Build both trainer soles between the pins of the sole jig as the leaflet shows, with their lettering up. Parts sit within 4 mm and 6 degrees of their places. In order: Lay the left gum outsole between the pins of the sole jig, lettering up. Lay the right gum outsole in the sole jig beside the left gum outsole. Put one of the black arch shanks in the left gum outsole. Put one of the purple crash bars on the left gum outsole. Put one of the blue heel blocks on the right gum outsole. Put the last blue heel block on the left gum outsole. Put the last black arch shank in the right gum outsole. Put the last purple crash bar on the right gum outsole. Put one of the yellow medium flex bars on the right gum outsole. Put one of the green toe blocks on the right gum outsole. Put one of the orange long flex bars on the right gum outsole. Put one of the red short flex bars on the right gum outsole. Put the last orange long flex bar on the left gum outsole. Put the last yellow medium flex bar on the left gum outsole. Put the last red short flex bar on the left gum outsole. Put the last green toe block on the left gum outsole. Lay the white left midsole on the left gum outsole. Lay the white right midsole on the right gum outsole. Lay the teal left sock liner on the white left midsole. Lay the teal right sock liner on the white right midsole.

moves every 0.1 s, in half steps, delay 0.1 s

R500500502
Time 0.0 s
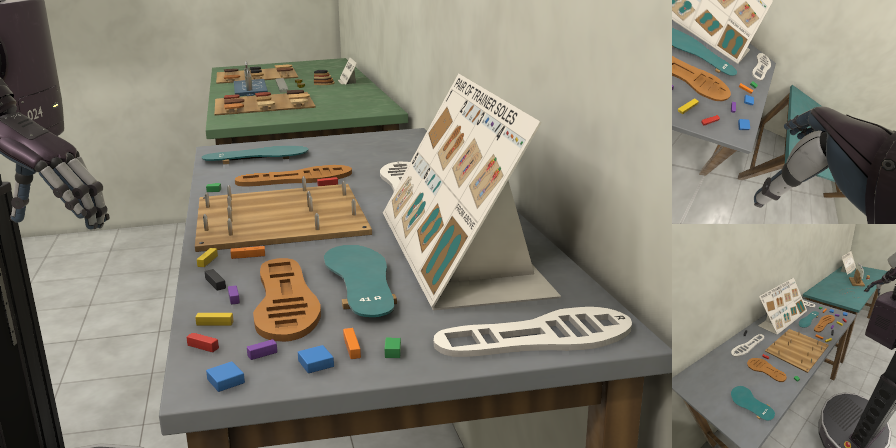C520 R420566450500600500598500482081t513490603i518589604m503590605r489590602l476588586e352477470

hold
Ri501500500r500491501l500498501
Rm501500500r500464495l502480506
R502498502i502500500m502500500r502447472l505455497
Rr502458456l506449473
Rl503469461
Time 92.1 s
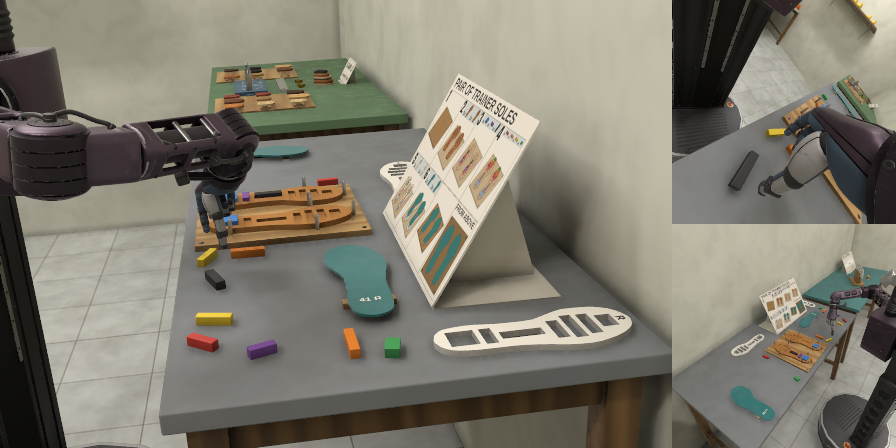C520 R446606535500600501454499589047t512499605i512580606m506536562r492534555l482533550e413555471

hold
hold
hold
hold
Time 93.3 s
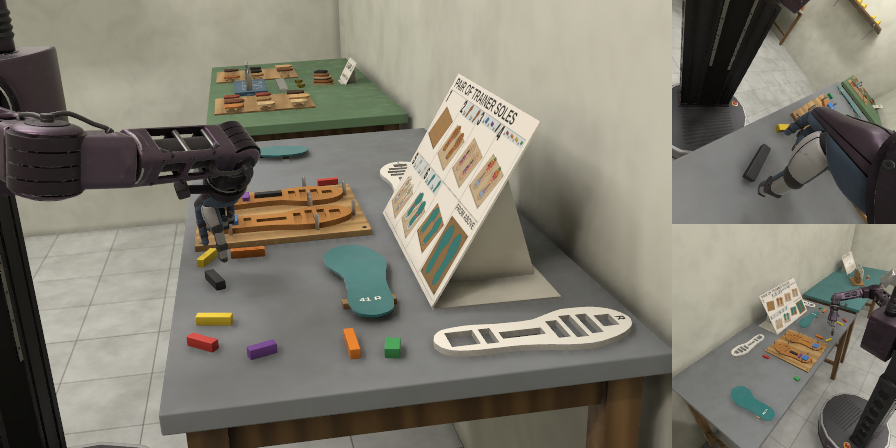C520 R446611533500600500453500588048t512498605i512581606m506536562r492534555l482533550e412556470

R496550501t500504501i500496501r500500499
R498536502t500509501i500492501m500500498r500500498l500500498
R498518502t500513501i501488501m500500497l500500498
Rt500510500r500500497l501500498
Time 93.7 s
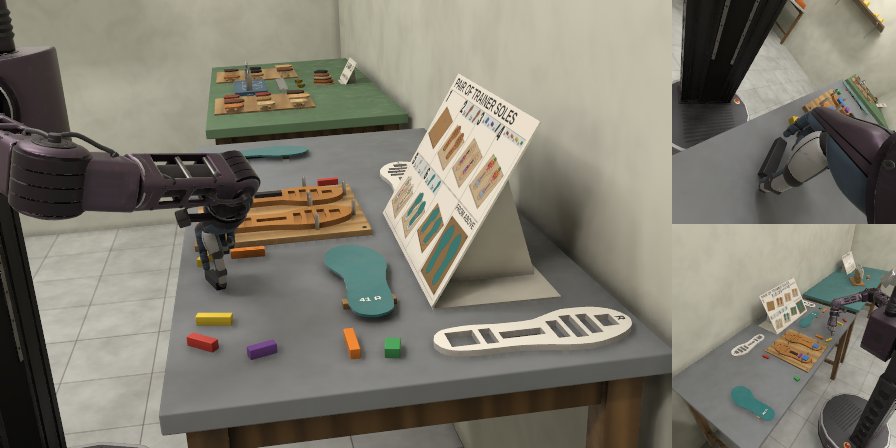C520 R445621533500600500453500588041t513503606i512576607m506536562r492534554l482533549e412561470

R498500502m500500497l501500498
Ri500494500r500500498
Rt501507500i500493500m500500497r500500498l500500498
Rt501507499r500500498l500500498
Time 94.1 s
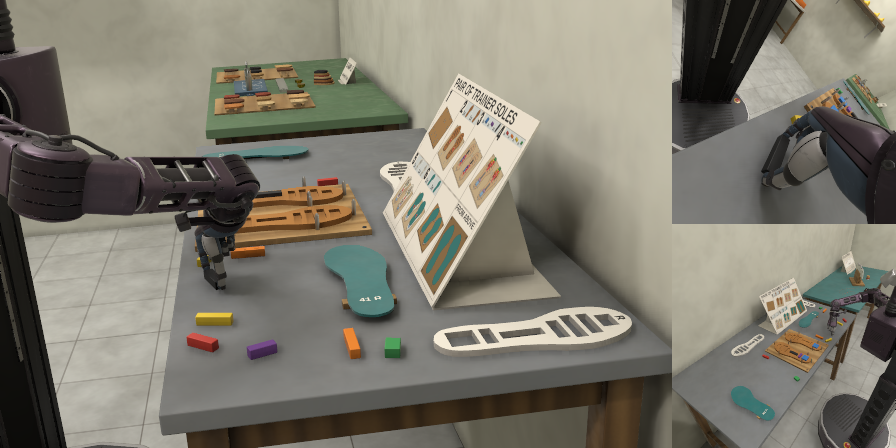C520 R445622533500600500453500588035t513507606i513572607m506537558r492534551l483533546e412562470

Rm500500497r500500498
Rt500508499r500501498l500501498
Rt500509499i500491499m500500498
Rt501510500i501490499m500501498
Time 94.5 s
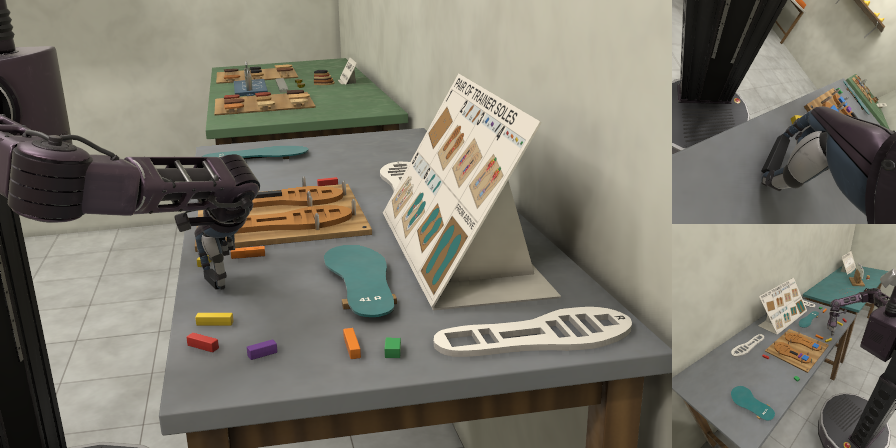C520 R445622533500600500453500588034t513508605i513572607m506537554r492534549l482534544e412562470

R500496502i501489499r500501499l500501499
R500474502t500512499i501489499e500482498
R499448506500502500500e501464496
R505426523500518502500
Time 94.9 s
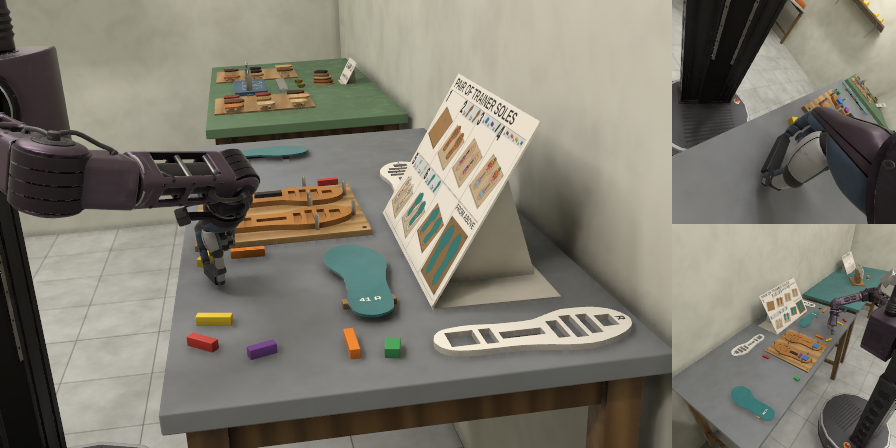C520 R445618533500600500453500588034t513508605i513571606m506538553r492535548l482535543e412560470

R512418544497538504500i501488499r499501499
R519440563497558506500
R522472574499570506500
R523490578501574506500e521466525
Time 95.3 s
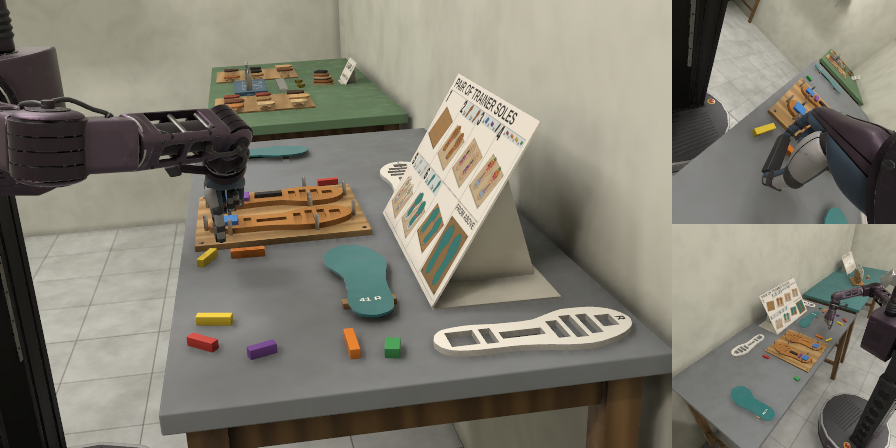C520 R448605543497600499483501599034t513508605i513571606m506538553r491536547l482535543e413552471

R525494578501576506500
R525494578501574506500
R523496576503572505500
R520500572503568505500e534454561
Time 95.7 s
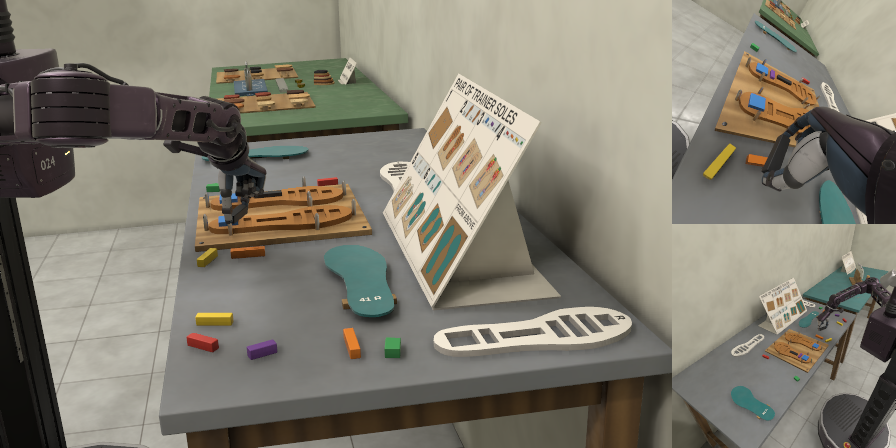C520 R454603559492600502537501593034t513508605i513571606m506538553r491536547l482535543e419542478

R518504569503566505500e534492556
R520508572504568503500e538524558
R523510576506574503500t502512499i500489499e540534571
R525508578506576501500
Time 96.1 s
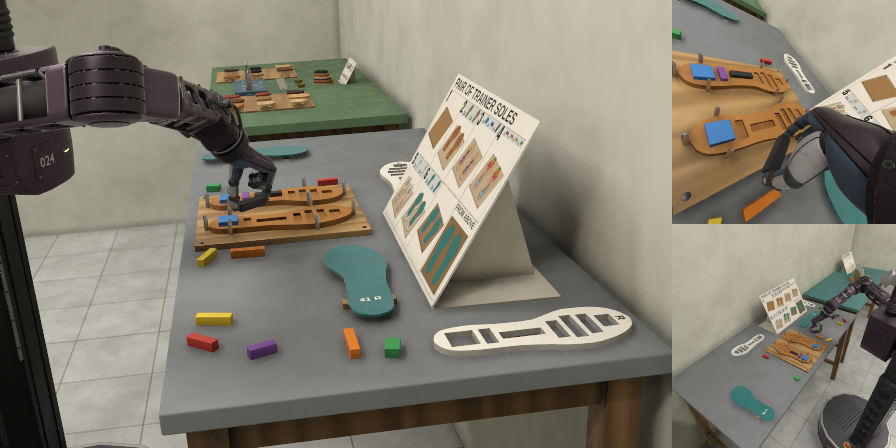C520 R458604574491599509577501563034t513508605i513571606m506538553r491536547l482535543e427539491

R523510578506574501500
R517518565506562499500
R510532544504542499500
R505530523502522498500
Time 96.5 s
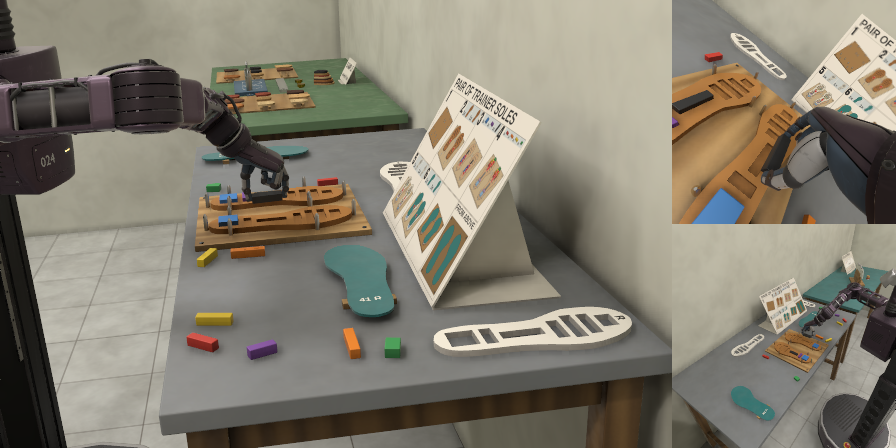C520 R463607589497599517598500520034t514508605i512572605m506538553r491536547l482535543e434546509

R501516508500508500500
Rt499511499
hold
hold
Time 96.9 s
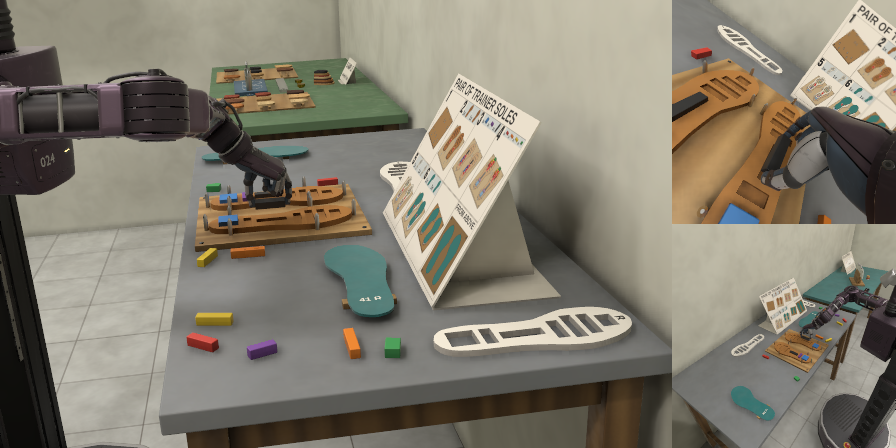C520 R463611590497598517599500514034t514508605i512572605m506538553r491536547l482535543e435550514

hold
hold
hold
R500510498497498506500
R503522496497496510500e500500500
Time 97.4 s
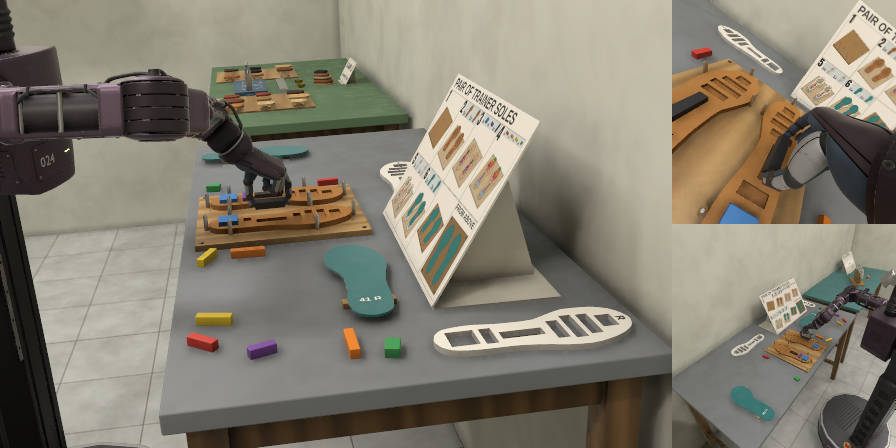C520 R463611590497599517599501514034t513508605i512571605m506538553r491536547l482535543e435550514

R500524498
R500518500
R498514500
R498510500
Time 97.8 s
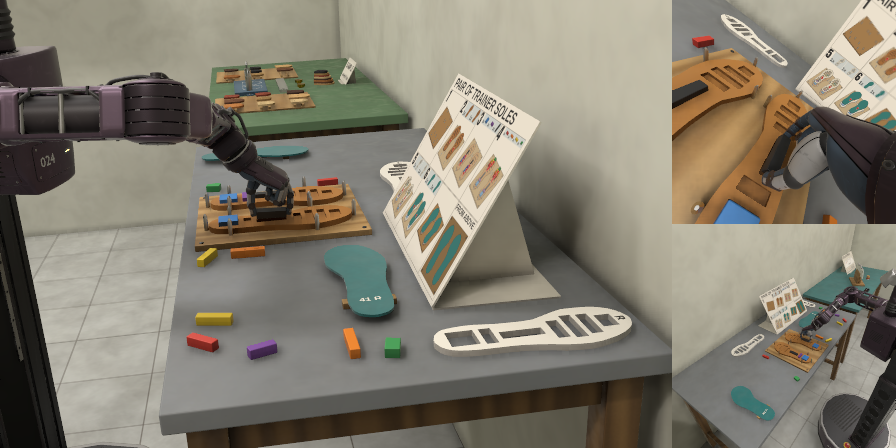C520 R464615590493599516599505516034t513508605i512571605m506538553r491536547l482535543e435552514

R500506498
R502502498496500499500
R499502504481500493500
R497502510468500485500t500509500i501492500e506494557
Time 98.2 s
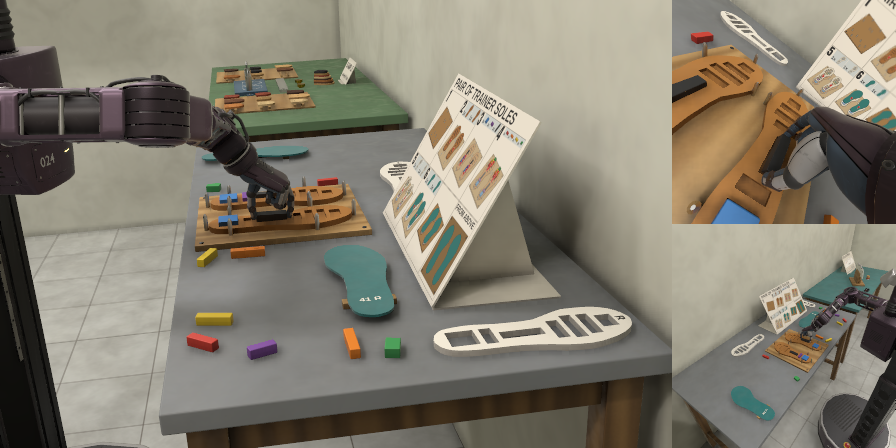C520 R464617589494599513599504515035t513507605i513571605m506538553r491536547l482535543e435553514

R497502510475500488500t500503500i500497500e504506539
R497500506490500497500t500499500i500501500e501508510
R498498500t500497500i500503500
Rt500496500i500505500
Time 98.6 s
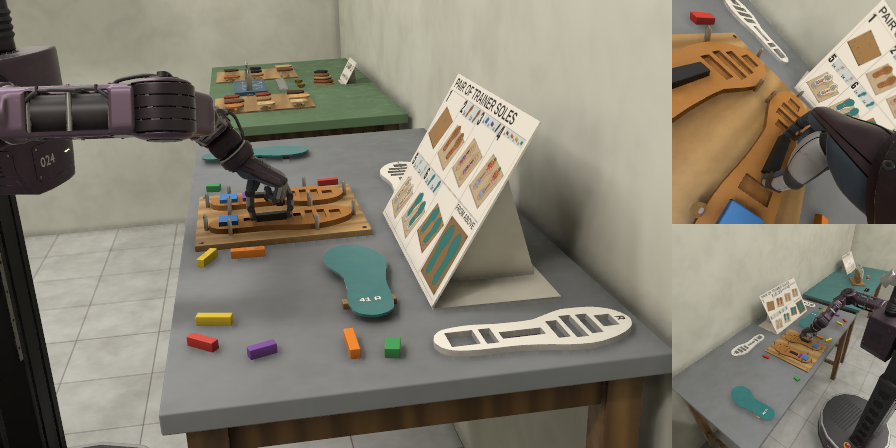C520 R464617590500600499599501515037t513506605i512572605m506538553r491536547l482535543e436552521

Rt500493500i500508500m500499504r500500503l500500502
Rt500495500i500505500m500498506r500499503l500499503
Rm500499506r500498506l501498505
Rm500500505r500499503l500499503
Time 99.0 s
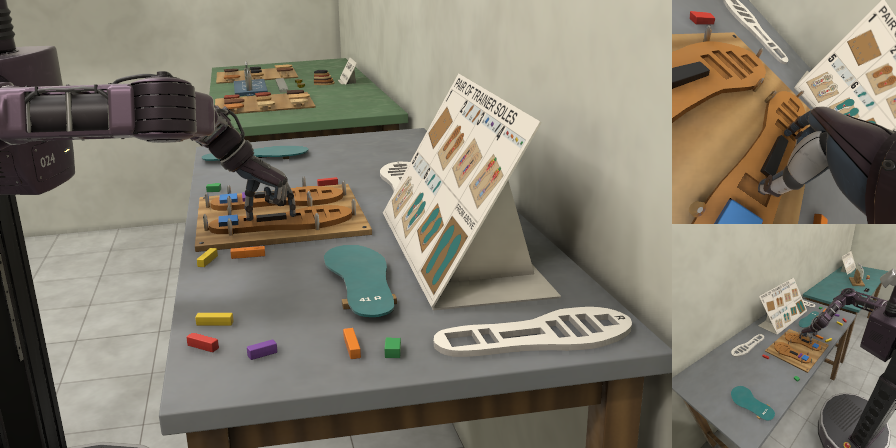C520 R464617590500600499599501515046t513499605i512580605m506536557r491535550l482534545e436552521

Rm500501504r500500503l500500503
Rr500500502l500500501
Rl501500501
Rr500500502l501500501
Ri500501500
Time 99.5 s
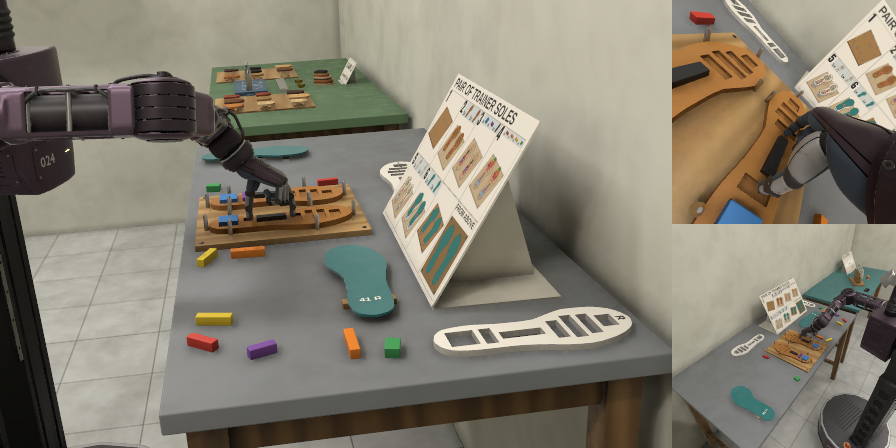C520 R464617590500600499599501515047t513499605i512579605m506537562r491534554l482533549e436552521

R498492502r500500501l500500501e500504498
R498480500t500504500i500495500e501500494
R499460494i500495500
R499444480500498498500t500504500i500496500e497458477
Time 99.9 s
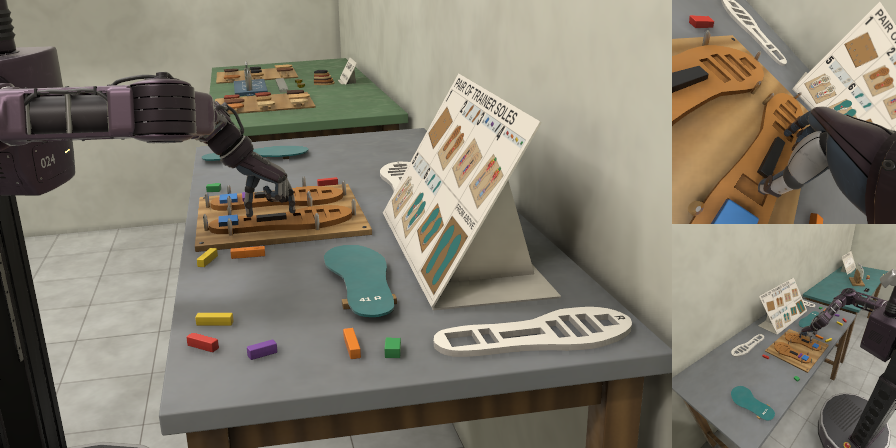C520 R464614590499600499599501515044t513501605i512577605m506537562r491534555l482533550e436553521

R503452440500496498500t500504500i500496500e489452434
R505464398500492500500i500496500
R506478376500490500500t500503500
R507484372500490500500t500501500i500498500
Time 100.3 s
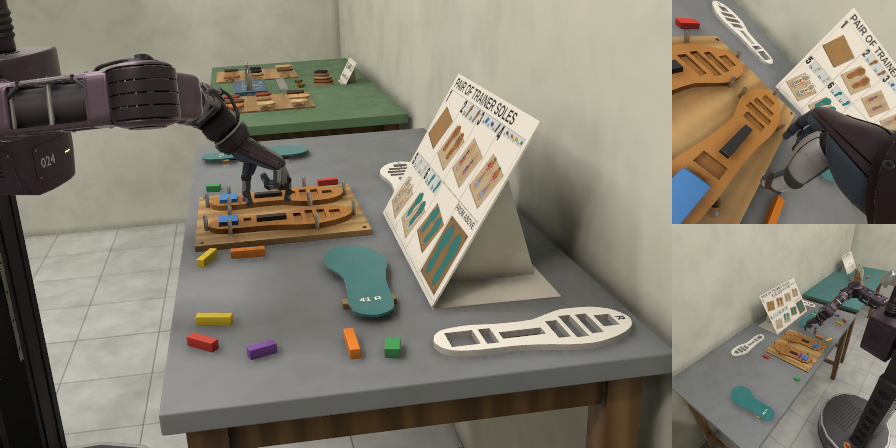C520 R465604574501600499598500519037t513505605i512572605m506537562r491534555l482533550e433545507

R506490374500490502500t500506500i501493500m500500499r500500499l501500499e443486381
R506490376500490502500t500501500i500498500m499500500r500499500l501500500e433486389
R506488374500492500500t500507500i500494500m500500499r500500499l500500499e426492398
R506490374500492500500t500499500i500504500m500500501r500500501l500500501e420498408
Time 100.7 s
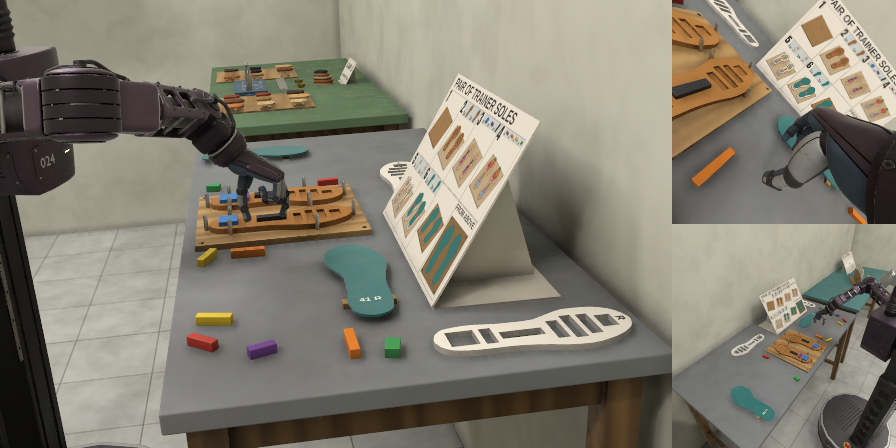C520 R466602546500600500596500527031t513509605i513568605m505537562r491534555l482533549e421542481

R507496372498490500500i500504500e419502419
R506502374498490500500e419502432
R508506374500490500500
R508510374500490500500
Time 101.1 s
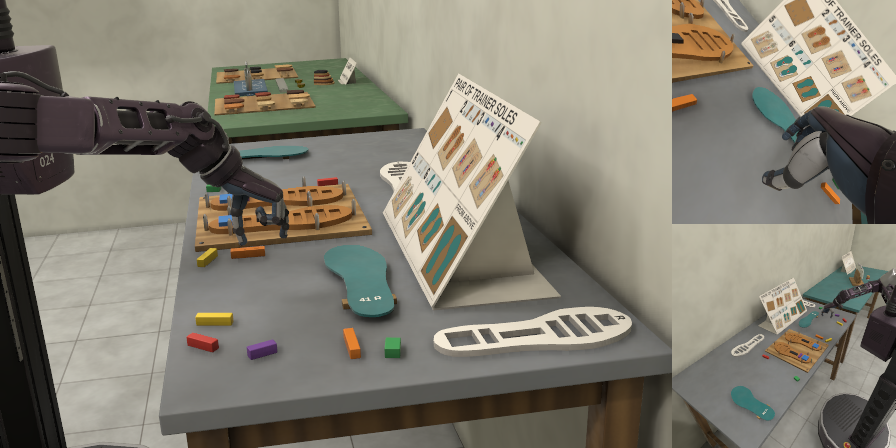C520 R467602519500600500594500533033t513508605i513571605m505537562r491534556l482533550e404542463

R507510372498490500500
R506510374498490502500
R508510376500490502500
R507512384500490500500
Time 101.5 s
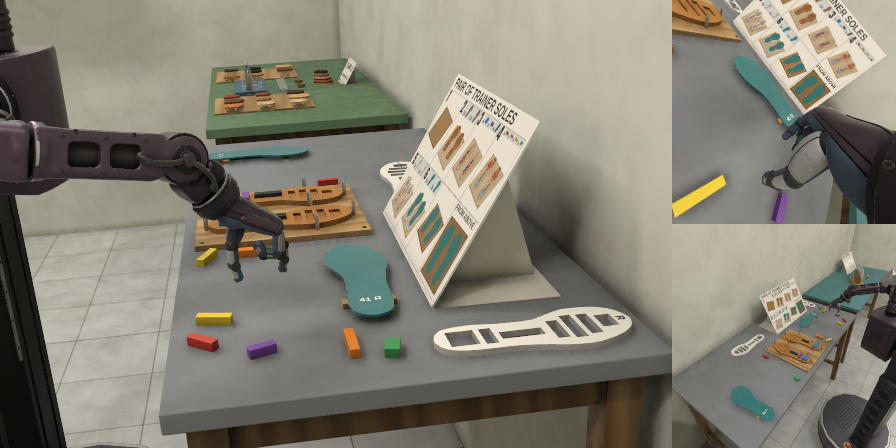C520 R469604491500600500592500540033t513508605i513571605m505537563r491534556l482533550e390545455

R503516408498492498500
R503518438498494500500e492512497
R502512470498496500500e498504500
Re498500500
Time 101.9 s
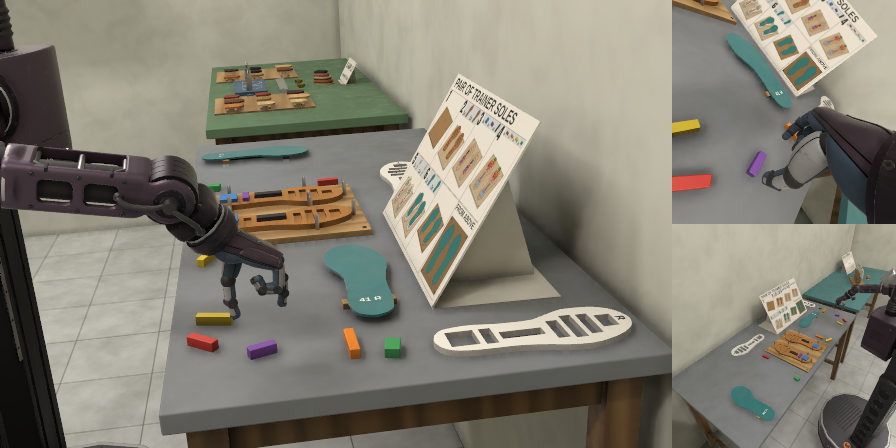C520 R470608473500600501590500544033t513508605i513571605m505537563r491534556l482533550e386550453

R498500502
hold
R497500504
R499512506
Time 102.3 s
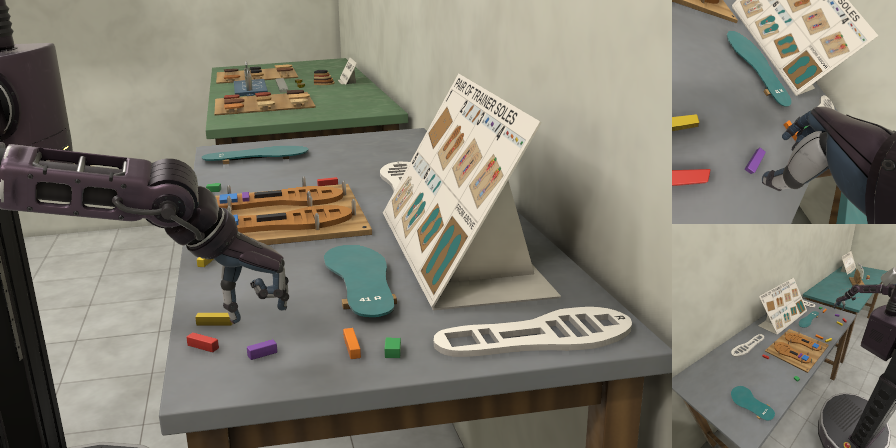C520 R470608472500600500589500545033t513508605i513571605m505537563r491534556l482533550e386550453

R499528508
R499546510
R497554508
R497550506
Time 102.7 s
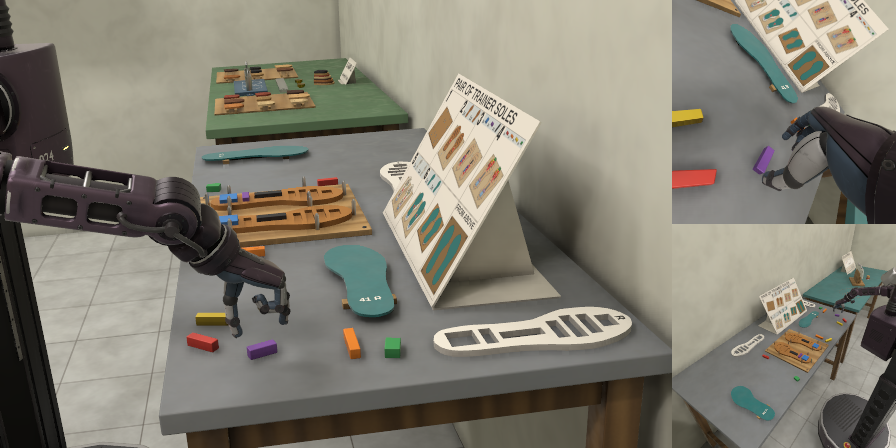C520 R470615474500600500589500545033t513508605i513571605m505537563r491534556l482533550e387552453

R499536504
R499516504
R498504502
hold
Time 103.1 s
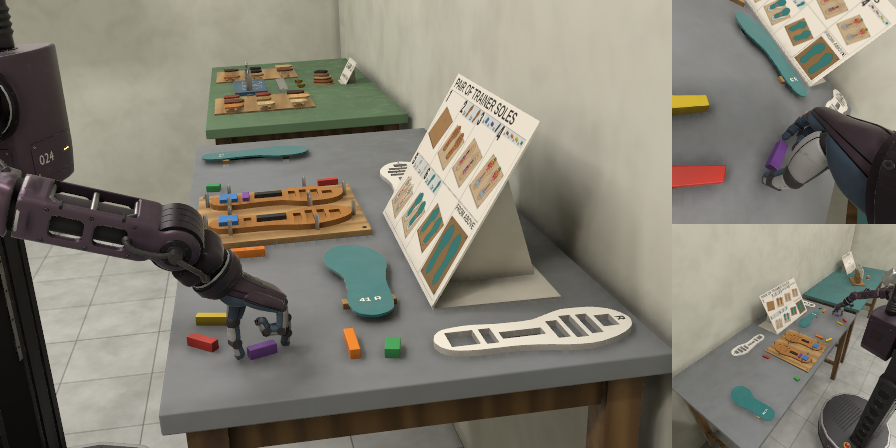C520 R470622474500600500589500545033t513508605i513571605m505537563r491534556l482533550e388555454

Rt500505500i500495500
hold
Ri500495500
Rt500504500i500495500
